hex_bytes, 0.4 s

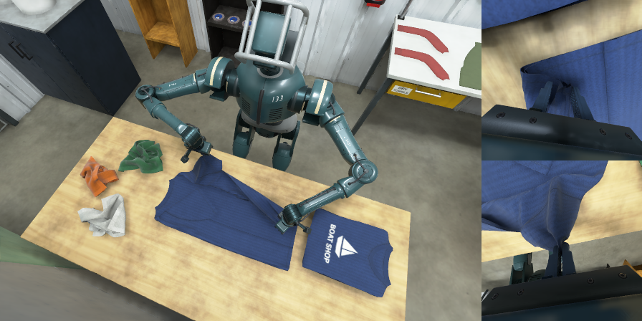R -200 974 558, 7 98 19, -94 0 35, 4. L 172 1117 247, -1 100 1, -74 0 -68, 37. Base. Camera 1936, -2 88 47, 100 3 0

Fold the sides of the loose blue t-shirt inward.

800800800800800800F268007B6802806803800C60800800800
